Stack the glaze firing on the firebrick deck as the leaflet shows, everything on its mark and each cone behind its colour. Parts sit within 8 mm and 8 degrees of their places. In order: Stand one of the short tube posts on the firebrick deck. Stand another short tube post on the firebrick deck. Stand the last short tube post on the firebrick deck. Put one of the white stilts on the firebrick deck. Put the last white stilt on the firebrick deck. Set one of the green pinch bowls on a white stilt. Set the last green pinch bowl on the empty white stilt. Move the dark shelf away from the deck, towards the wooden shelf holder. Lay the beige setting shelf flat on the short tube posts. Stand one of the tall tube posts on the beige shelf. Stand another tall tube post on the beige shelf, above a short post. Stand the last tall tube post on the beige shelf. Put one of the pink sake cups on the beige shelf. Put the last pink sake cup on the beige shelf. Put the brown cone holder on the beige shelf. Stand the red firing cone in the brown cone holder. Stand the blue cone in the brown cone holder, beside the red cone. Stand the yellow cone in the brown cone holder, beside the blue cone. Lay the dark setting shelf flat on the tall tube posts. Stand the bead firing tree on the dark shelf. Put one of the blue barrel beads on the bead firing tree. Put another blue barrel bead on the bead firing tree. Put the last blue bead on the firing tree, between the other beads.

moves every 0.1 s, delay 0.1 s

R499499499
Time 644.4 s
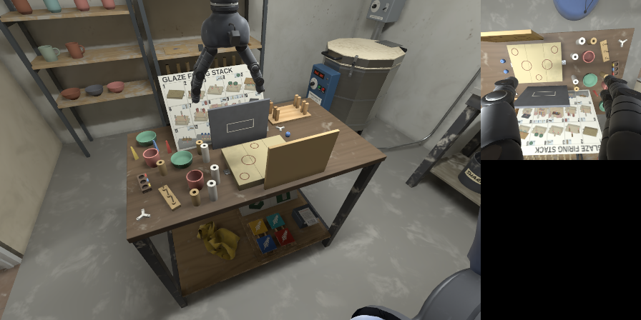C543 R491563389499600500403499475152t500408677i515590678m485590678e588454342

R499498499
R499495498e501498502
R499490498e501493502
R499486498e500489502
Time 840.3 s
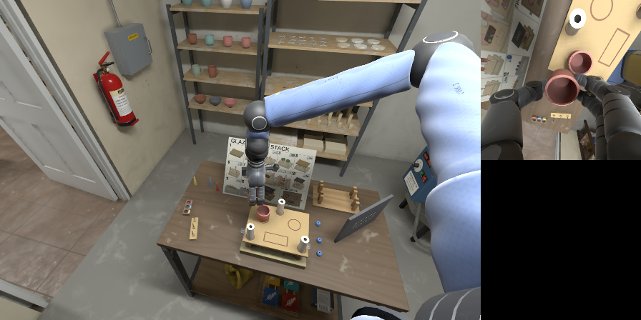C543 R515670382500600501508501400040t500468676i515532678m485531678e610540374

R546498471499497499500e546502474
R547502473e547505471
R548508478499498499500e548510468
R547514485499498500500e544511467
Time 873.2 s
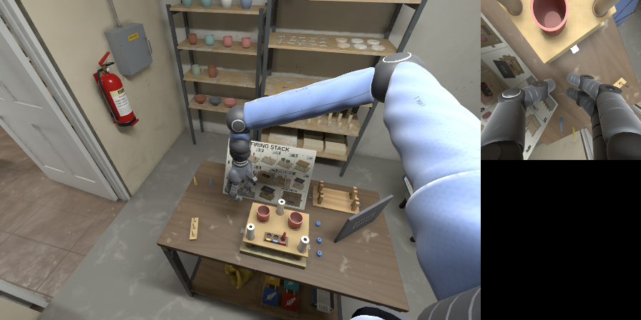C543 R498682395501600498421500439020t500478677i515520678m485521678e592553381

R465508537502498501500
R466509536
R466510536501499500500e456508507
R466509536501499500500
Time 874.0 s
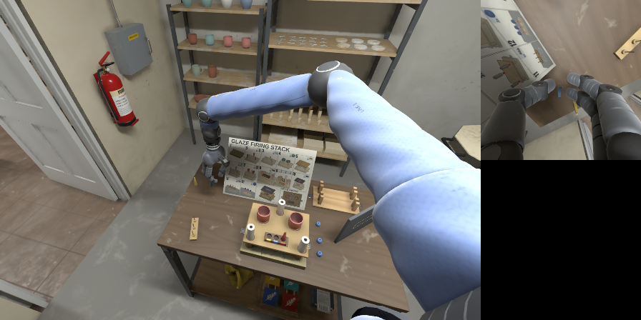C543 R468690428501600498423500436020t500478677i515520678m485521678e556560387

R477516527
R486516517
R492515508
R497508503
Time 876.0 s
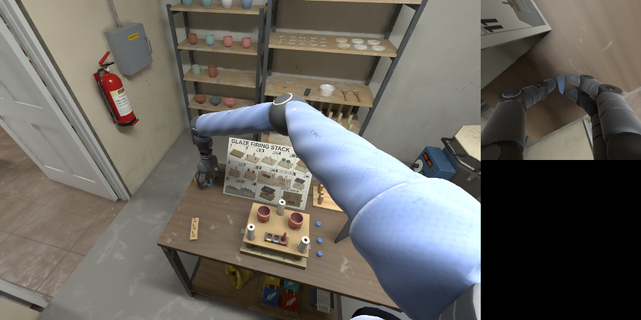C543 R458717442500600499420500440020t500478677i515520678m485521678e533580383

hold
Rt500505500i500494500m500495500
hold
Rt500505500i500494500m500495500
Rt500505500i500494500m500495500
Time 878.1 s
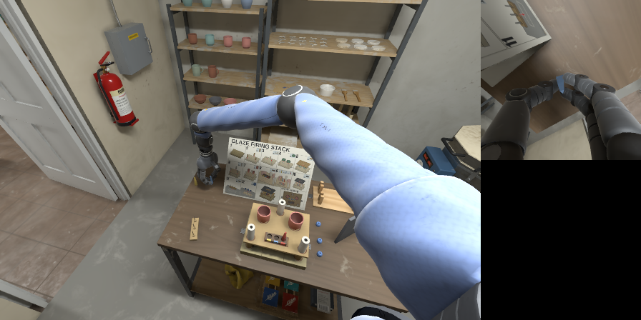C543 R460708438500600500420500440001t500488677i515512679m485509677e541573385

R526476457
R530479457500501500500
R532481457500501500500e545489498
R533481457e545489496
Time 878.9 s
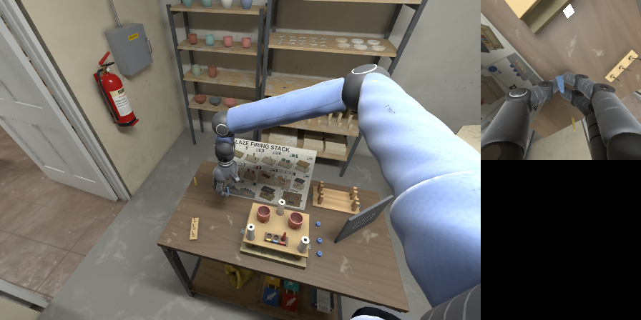C543 R484690403497600502418499443001t500488677i515512679m485509677e582560384

R534482457499501500500
R534483457499501500500e540493487
R533483457499501500500e539492486
R534483457499501500500e541492484
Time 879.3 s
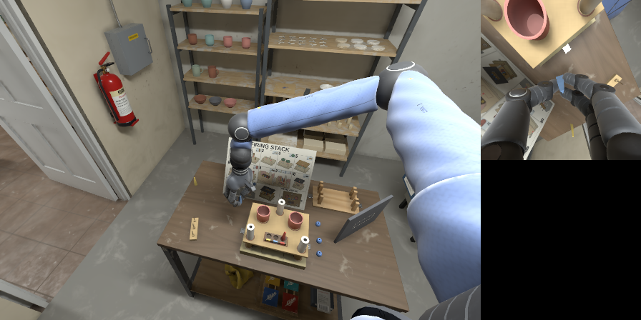C543 R499682385496600503417498444001t500488677i515512679m485509677e600557379

R536486457499501500500e541494482
R538490458500502500500e542496480
R539497459e542502478
R539502462499501500500e543507475
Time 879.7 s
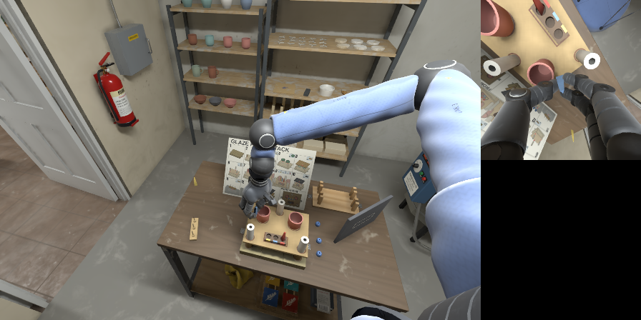C543 R514676367495600503416497446001t500488677i515512679m485509677e617554372

R535509467499501500500e540509476
R529515472e533512479
R517517483e519512487
R508518491e511511493
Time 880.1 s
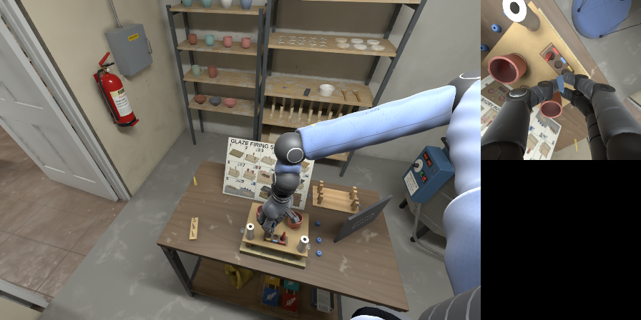C543 R529680353494600503415497447001t500488677i515512679m485509677e632557363

R502511497
hold
R499498498
hold
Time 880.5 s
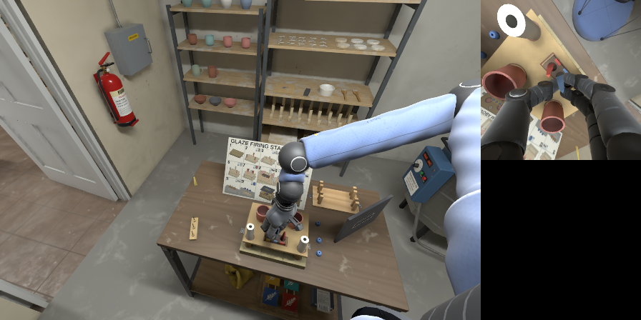C543 R532685351495600502415497447001t500488677i515512679m485509677e634560361

hold
R499501500497499499500
R499502502493499498500
R499502501
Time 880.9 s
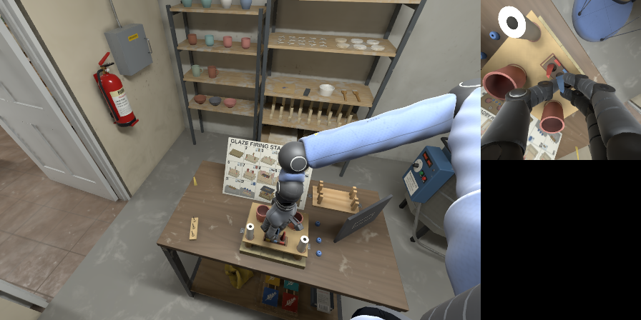C543 R531685351495600501415496447001t500488677i515512679m485509677e633560362

R499501500498500499500
R499501498
R499501498
R499502498
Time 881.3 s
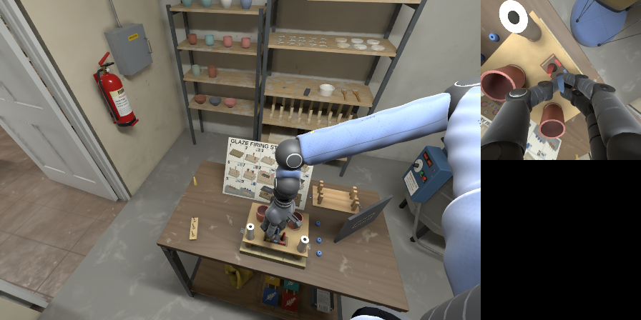C543 R532687351497600496416495447001t500488677i515512679m485509677e632560363

R499502499
R499502499
R499502499
R499502498
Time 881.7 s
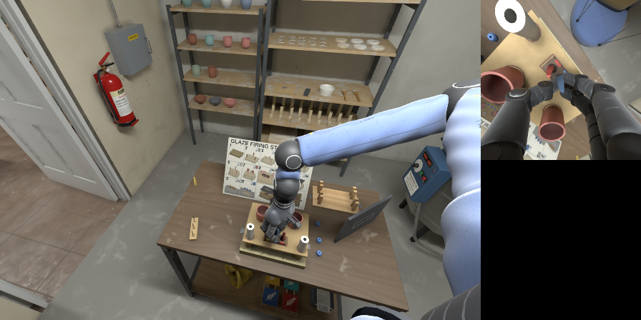C543 R532688351497600496416495447001t500488677i515512679m485509677e631561363

R499502498
R499502498
hold
hold
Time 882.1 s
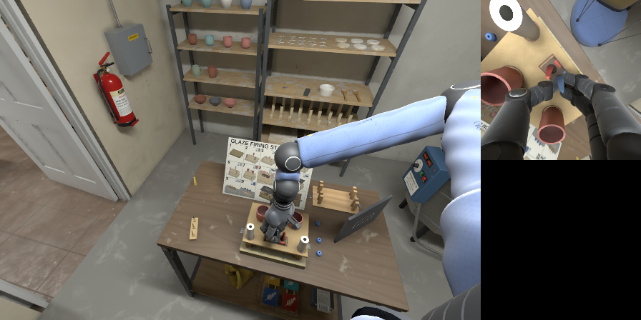C543 R531689351497600496416495447001t500488677i515512679m485509677e631562363

R500499499
hold
hold
Rt500502499i500495498
Rt500501500i500498500
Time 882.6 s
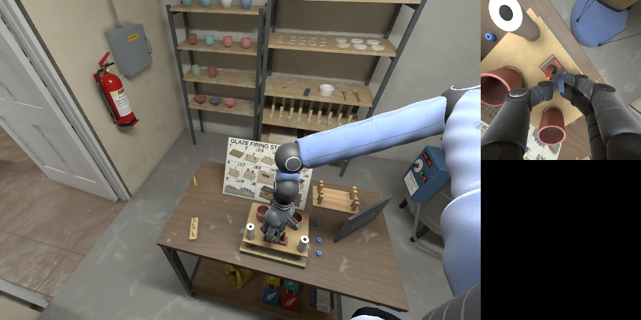C543 R532690351497600496416495447001t500488677i515512679m485509677e631562363

Rt500499500i500501500m500501500
Rt500498500i500502500m500503500
Rt500496500i500504500m500504500
Rt500496500i500504500m500505500
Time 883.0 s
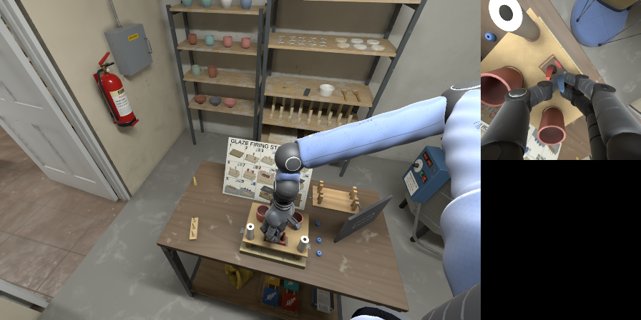C543 R532690351497600496416495447003t500486677i515514680m485510677e631562363

Rt500495499i500505499m500506500
Rt500497500i500503499m500505501
Rt500498500i500501499
hold
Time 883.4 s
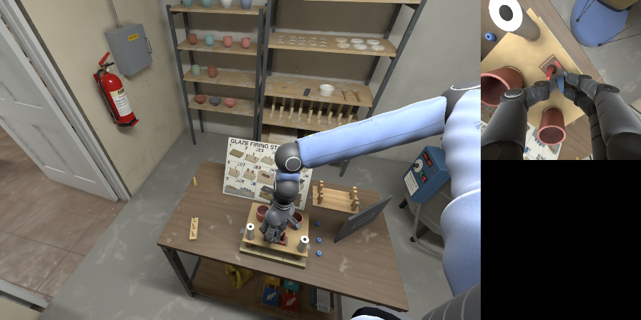C543 R532690351497600496416495447013t500481677i515518679m485516677e631562363

hold
hold
R499488499t500497500i500502500m500503500
R498476499
R496467501e504481498
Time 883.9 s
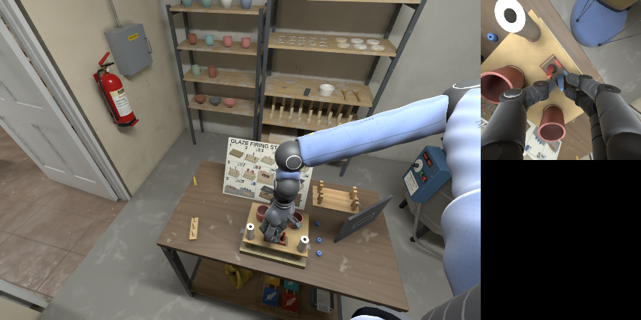C543 R532687351497600496416495446017t500479677i515519678m485519678e632561363

R491464507501501500500e500478501
R478474519501504500500e486483510
R465489530501506500500e472492519
R458498537501507500500
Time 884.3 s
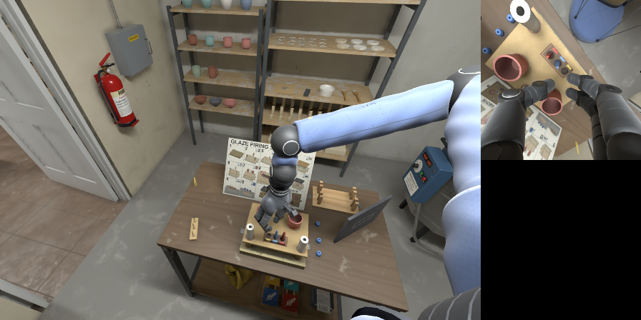C543 R525675358496600497414495450020t500478677i515520678m485520678e629554365

R458502537501507500500
R459504536502507500500
R460505536503507500500e465506517
R460506537503507501500e465505515
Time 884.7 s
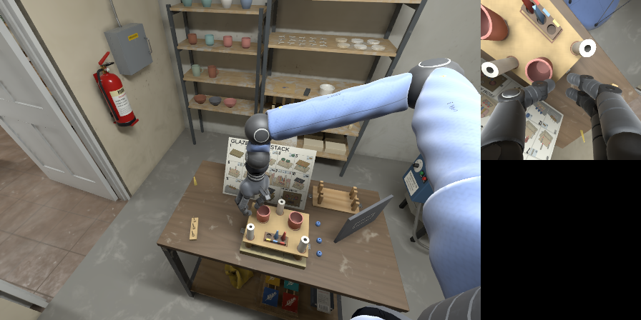C543 R508677374496600499409496459020t500478677i515520678m485520678e612554374

R461507537502507501500e464505514
R460508537502507501500e464508512
R460510537503507501500e465510511
R460508538503507501500e463510510
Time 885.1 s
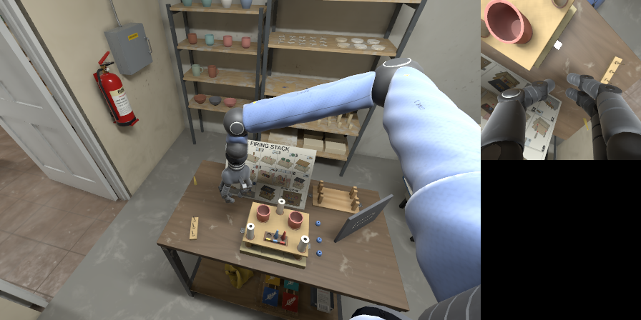C543 R491681391496600501405497468020t500478677i515520678m485520678e595557381

R461510536503507501500e462513509
R460507537503507502500e462509508
R461509536503507501500
R461509537503507501500
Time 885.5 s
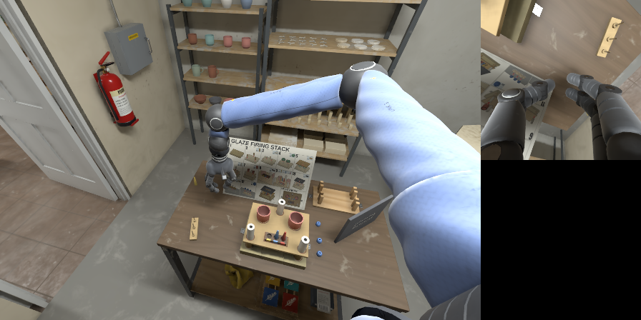C543 R474684407495600504402496478020t500478677i515520678m485520678e578558385

R460508537503507502500
R461509537503507502500e456512503
R461509537503507501500e453511501
R460510537503507501500e450514499
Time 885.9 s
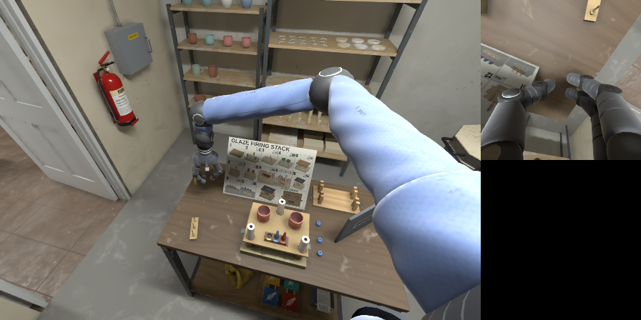C543 R457688424494600507401495489020t500478677i515520678m485520678e560563386

R462512535503507502500e453516497
R466513532503506502500
R473514525503505501500
R482516517502504501500
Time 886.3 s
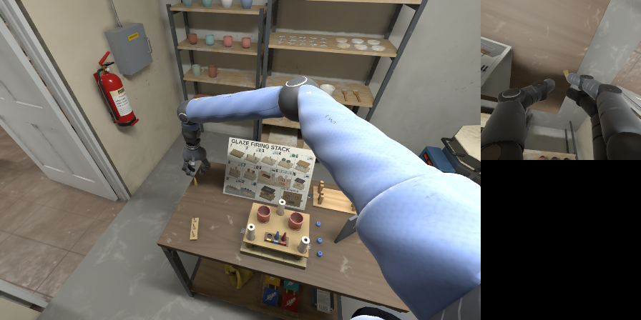C543 R442695439494599509400494498020t500478677i515520678m485520678e539569385

R490515509
R497510503502501500500
R499502500
hold
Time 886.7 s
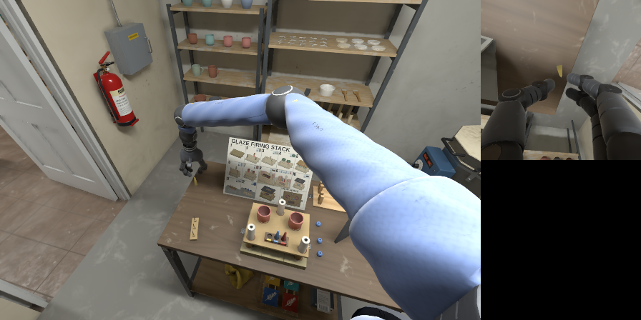C543 R439700444494599511400493501020t500478677i515520678m485520678e531574383

hold
R499507499
R499515499
R499522499501500501500
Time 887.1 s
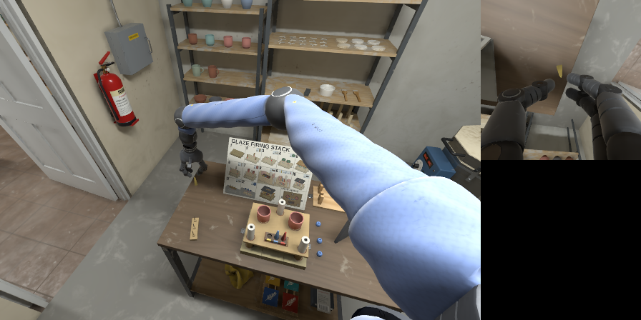C543 R438702444494599512400493501020t500478677i515520678m485520678e530575383

R500524499
R501523498
R500518499
R500515499e489510496
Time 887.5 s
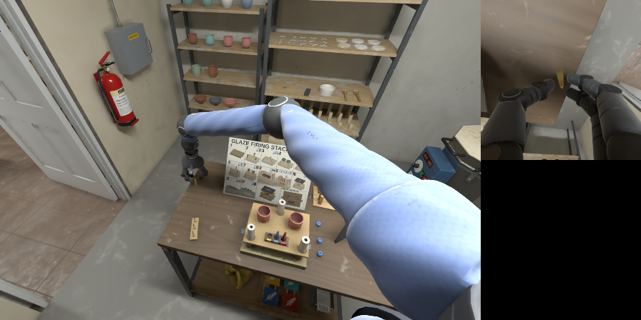C543 R438712444493599512400493501020t500478677i515520678m485520678e529582381

R499510498
hold
hold
hold
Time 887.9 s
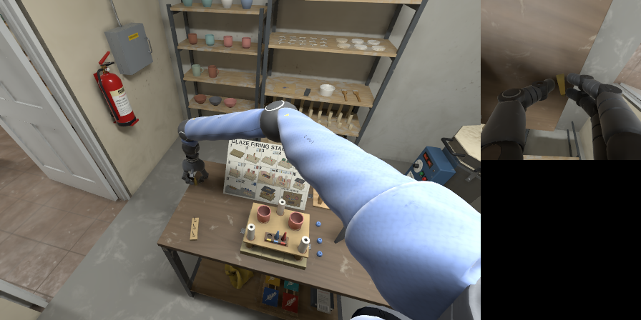C543 R438716444493599512400492501020t500478677i515520678m485520678e527584381

hold
Rt500505500i500495500m500496500
Rt500506500i500494500m500495500
Rm500495500
Rt500506500i500494500m500495500
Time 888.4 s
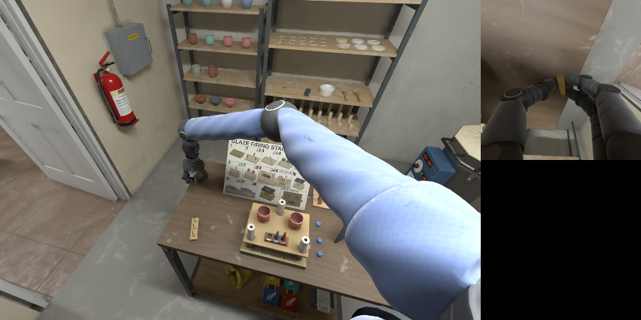C543 R438716444493599512400492501014t500481677i515517679m485518678e527584381

Rt500506500i500494500m500495500
Rt500506500i500494500m500495500
Rt500501500i500499500m500495500
Ri500499499m500495500
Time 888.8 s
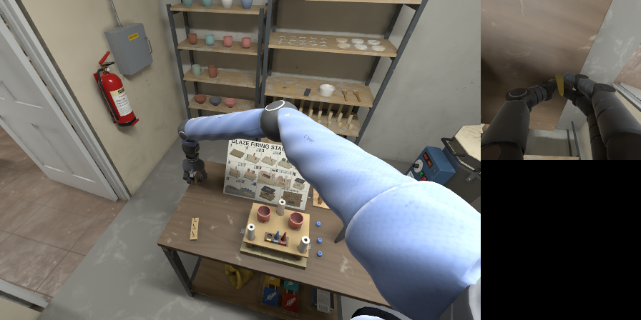C543 R438716444493599512400492501003t500487677i515512679m485512678e527584381

Rt500504498i500495498m500499499
Rt500506498m500500499
Rm500500499
hold
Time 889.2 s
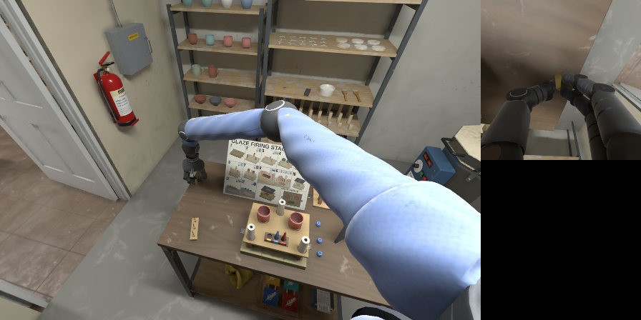C543 R438716444493599512400492501000t500490676i515509678m485509678e527584381

Ri500498500
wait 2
Rt500501500m500499500
Ri500499499
hold
Rm500499500
Ri500499500
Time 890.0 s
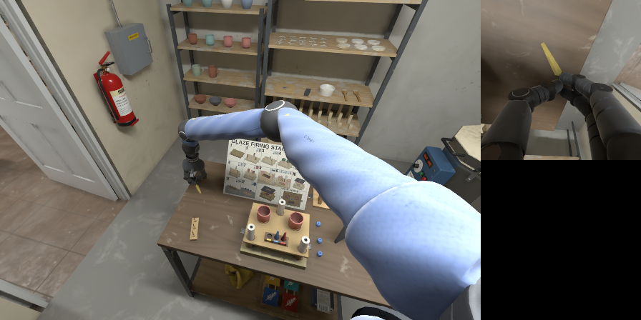C543 R438716444493599512400492501000t500492676i515507677m485508677e527584381

R499495499t500499500i500501500m500502500
R499485499t500487501i500513501m500513501
R500478498499503500500t500473501i500520501m500524501
R502476496499508500500t500474501i500525501m500528501
R503481494499513501500t500478500i500523500m500521500
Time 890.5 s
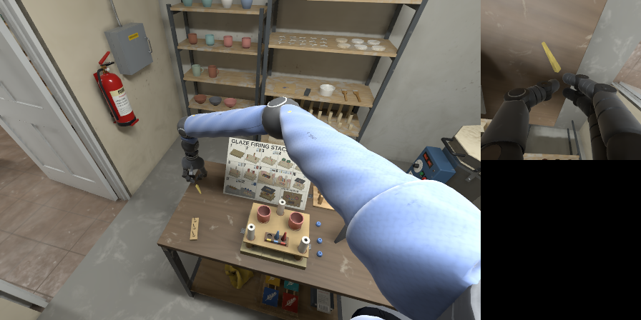C543 R438711444492599512400492503014t500481677i515516678m485518678e529581381

R503487494498516501500
R503492493497517501500
R502493493498518501500
R503494493498518501500
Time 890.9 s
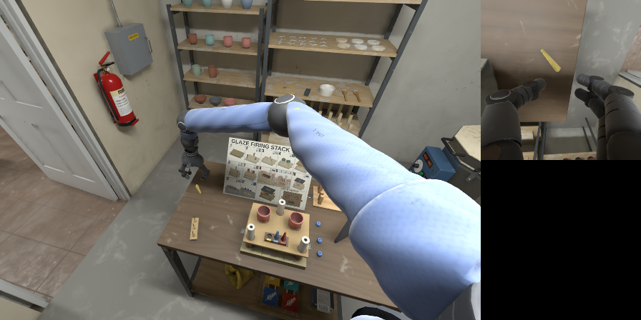C543 R439705442493599511404491525056t500460677i515538678m485539678e533581382

R503494493498518501500
R504495493498518501500e502504499
R503495493498518501500
R503495493499518501500
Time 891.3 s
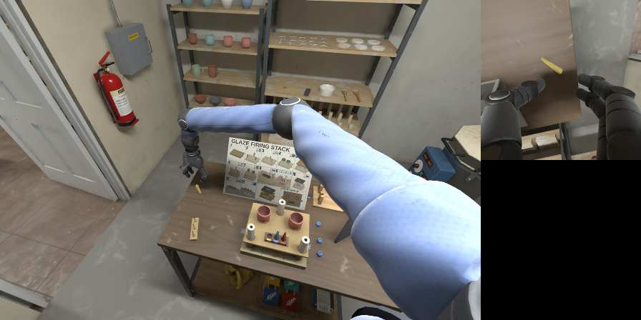C543 R441704439494599510414490551057t500459677i515539678m485539678e536583382

R502495493499517501500
R503495493498518501500
R503495493498518501500
R503495493498518501500
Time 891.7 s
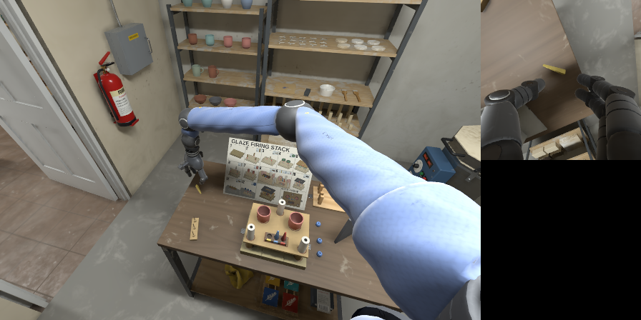C543 R443702437495599510431489572057t500459677i515539678m485539678e539585382

R503495493498517501500
R503496493499517500500
R503497493499518500500e500504499
R502498493499517501500
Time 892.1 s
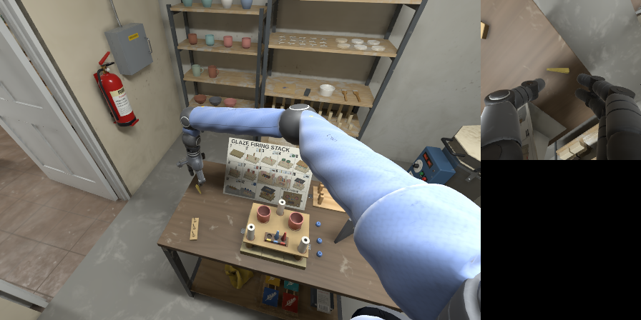C543 R444701434495600509453490588057t500459677i515539678m485539678e541588382

R502501494499515501500
R502506495499512500500
R502511496499508500500
R500511497499504500500
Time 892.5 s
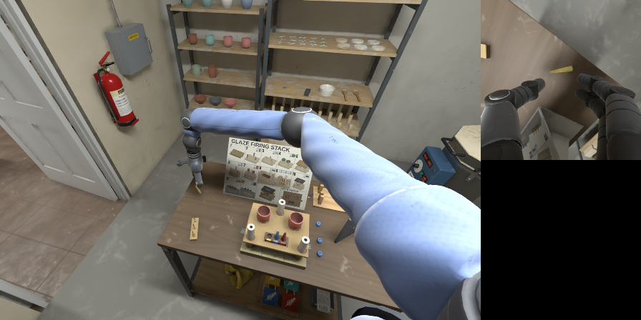C543 R445702432496600508474491596057t500459677i515539678m485539678e543590381

R500506498500502500500
R499499498
hold
hold
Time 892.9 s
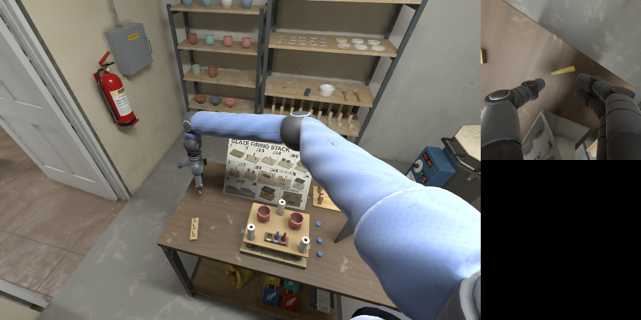C543 R446705432496600508478492597057t500459677i515539678m485539678e543592381

hold
R499502499
R499506499
R499510498
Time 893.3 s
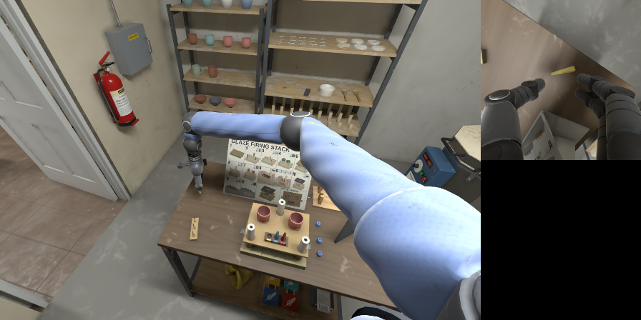C543 R445706432496600508478492597057t500459677i515539678m485539678e542593381

R498512498
R498513498
R499513498
R499510498
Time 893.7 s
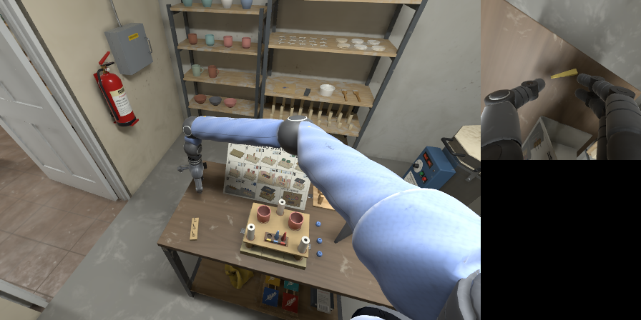C543 R445711432496600507478492597057t500459677i515539678m485539678e541596380

R499507498500501500500
hold
R499500499
hold
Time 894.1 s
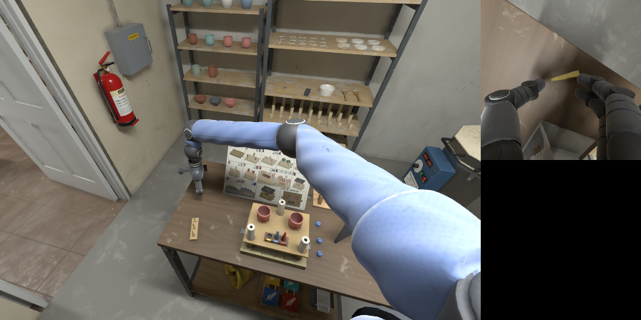C543 R445715432496600507479492597057t500459677i515539678m485539678e540598379

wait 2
R499500498
R499501497
R500502497
R500502498
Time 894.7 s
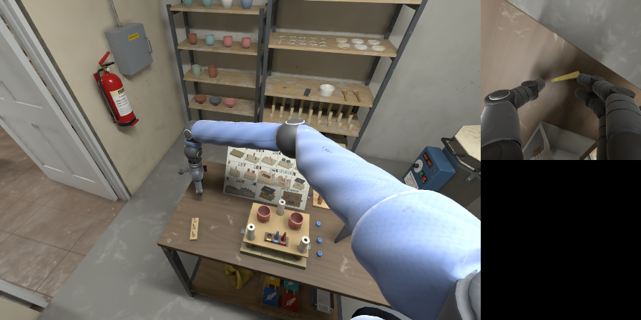C543 R445715431496600507479492597057t500459677i515539678m485539678e540598379

R500502499
R499501499
R500498499
R500498498i500501500
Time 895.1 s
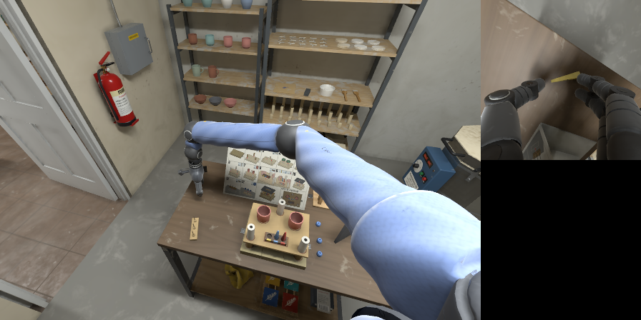C543 R445716431496600508479492597057t500459677i515539678m485539678e540599378

hold
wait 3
R499499499
hold
hold
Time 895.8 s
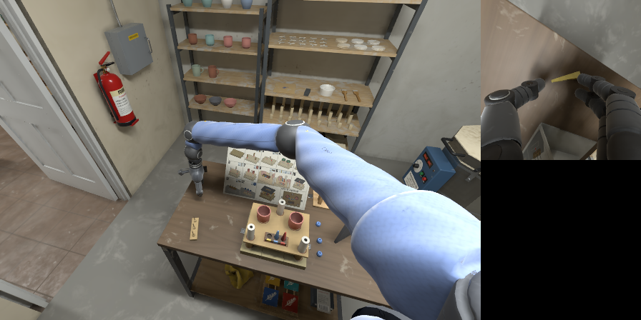C543 R445716431496600507479492597057t500459677i515539678m485539678e540599378

hold
hold
R500499498
hold
hold
R500499499
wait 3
R500500499
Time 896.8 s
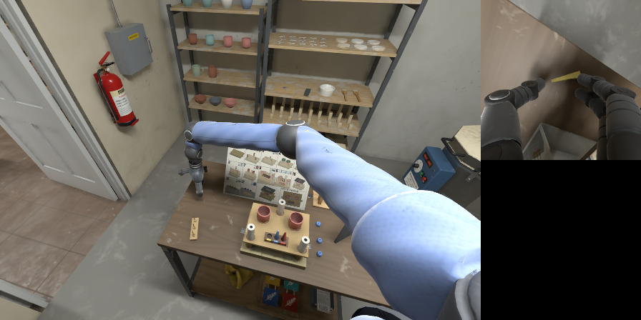C543 R445716431496600508479492597057t500459677i515539678m485539678e540599378

hold
Ri500500501
hold
hold
R499500498
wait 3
Ri500501500
R499500499
R499500500
hold
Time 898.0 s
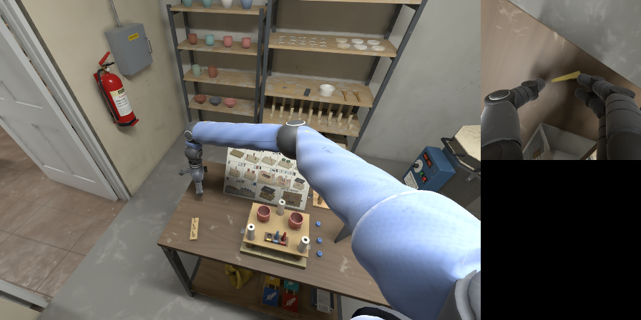C543 R445716432496600508479491597057t500459677i515539678m485539678e540599379

R499500499
R499500500
hold
Ri500501501
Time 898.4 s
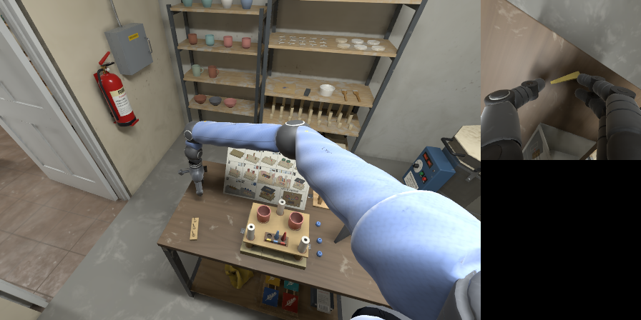C543 R445716432496600508479492597057t500459677i515539678m485539678e540599379

Ri500501501
hold
R500500498
Ri500498500
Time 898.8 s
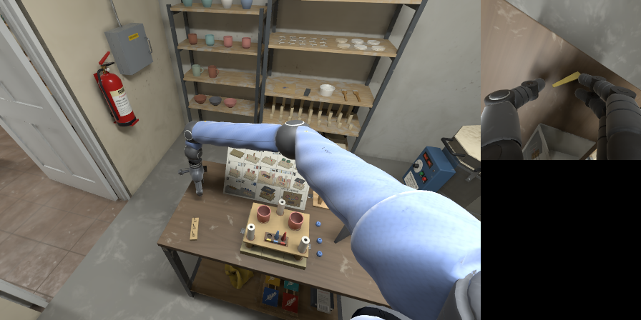C543 R445716432496600508479492597059t500459677i515542679m485539678e540599378

hold
Ri500497500
R500500499i500496500
Ri500496499
